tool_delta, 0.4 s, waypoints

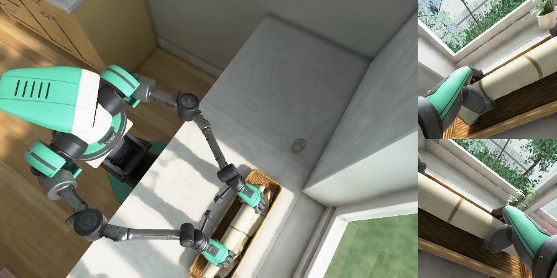R 37 1124 -44, 22 98 -3, 80 -19 -57, 38, tips 16 22 124, 21 75 125, 4 74 125, -13 76 122, -27 71 109. L 151 1121 123, 12 97 -20, -83 21 52, 41, tips 14 -19 124, 21 -76 126, 4 -75 125, -12 -78 121, -28 -71 109. Base. Camera 2082, -2 93 36, 100 2 0

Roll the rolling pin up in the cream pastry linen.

R504469436502501499485t501524493i499484497m500494499r500497500l500500500 L506532436497499498485t503475494i499516497m500508498r500503500l501501500
